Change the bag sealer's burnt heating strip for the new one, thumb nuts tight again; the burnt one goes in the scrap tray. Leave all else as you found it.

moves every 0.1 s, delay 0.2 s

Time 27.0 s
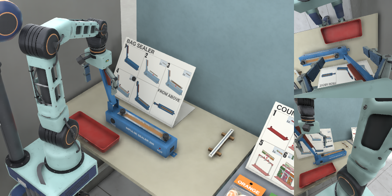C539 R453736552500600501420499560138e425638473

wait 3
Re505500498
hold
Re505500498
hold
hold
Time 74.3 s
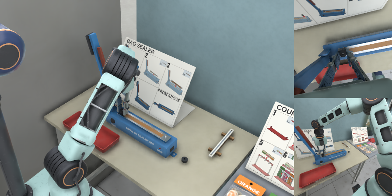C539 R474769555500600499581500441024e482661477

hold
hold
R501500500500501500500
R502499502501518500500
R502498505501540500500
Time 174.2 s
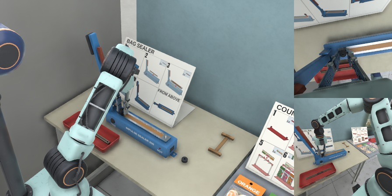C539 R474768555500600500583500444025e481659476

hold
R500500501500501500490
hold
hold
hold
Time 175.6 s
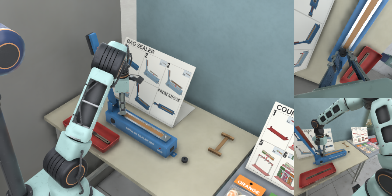C539 R474768555500600500490500401025e471655478

R499500500500557499500
R499500500500556499500
R499500500500556500500
R499501500500556500500
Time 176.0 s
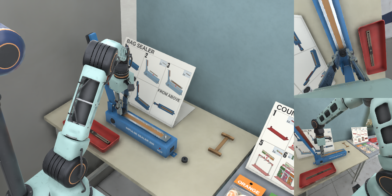C539 R474768555500600500419500441025e465654480

R499501500500556500500
R499501500500556500500
R499501500500556500500
R498501500500556500500
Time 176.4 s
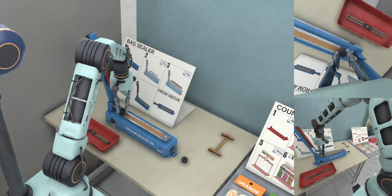C539 R474768555500600500405500531025e459653481

R498501500500556500500
R498501500499552500500
R498501500499533500500
hold
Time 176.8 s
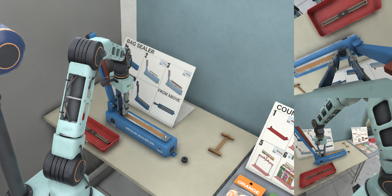C539 R474768555500600501450499586025e454653483

R499501500500501500500
hold
R500500500500500500500
hold
hold
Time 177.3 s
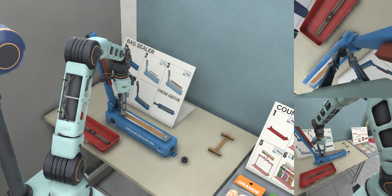C539 R474768555500600500468500595025e453653483

hold
R500500500500500500510
R500500500500500500509
hold
R500500500
R500500500500498500500
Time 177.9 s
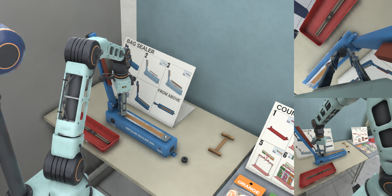C539 R474768556500600500468500595034e453653483

R500500500500480500500
R500501500500458500500
R500501500500447500500
R500500500500444500500
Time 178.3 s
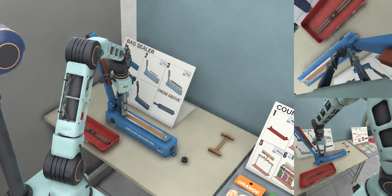C539 R474768556500600500441500581034e455653482

R500500500500445500500
R500500500500445500500
R500500500500444500500
R500500500500445500500
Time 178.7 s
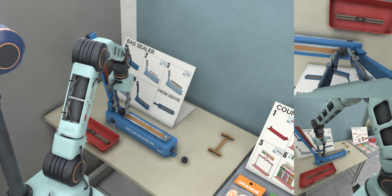C539 R474768556501600501400500509034e460653481

R500500500499445500500
R500500500499444500500
R500500500500445501500
R501500500500443501500
